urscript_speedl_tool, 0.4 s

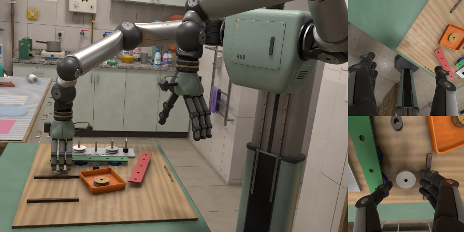R -333 480 1172, -1 100 0, 25 0 -97, 60, tips 0 -39 145, 23 37 146, 0 38 147, -23 38 146. L 44 264 956, 0 100 0, -71 0 71, 126, tips 0 76 145, 23 -74 147, 0 -74 147, -23 -74 147. Base. Camera 527, 2 24 97, 100 -9 0

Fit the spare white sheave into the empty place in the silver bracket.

speedl(in_tool([-0.002, 0.002, 0.045, 0.00, 0.00, 0.00]), a=5) # right
rq_move(159) # right
set_thumb([0.000, 0.018, 0.000]) # right
set_index([0.000, -0.018, 0.000]) # right
set_middle([0.000, -0.016, 0.000]) # right
set_ring([0.000, -0.017, 0.000]) # right
speedl(in_tool([0.001, 0.000, 0.000, 0.00, 0.00, 0.00]), a=5) # left
rq_move(0) # left
set_thumb([0.000, 0.000, 0.000]) # left
set_index([0.000, 0.000, 0.000]) # left
set_middle([0.000, 0.000, 0.000]) # left
set_ring([0.000, 0.000, 0.000]) # left
set_base([0.000, 0.000, 0.000])
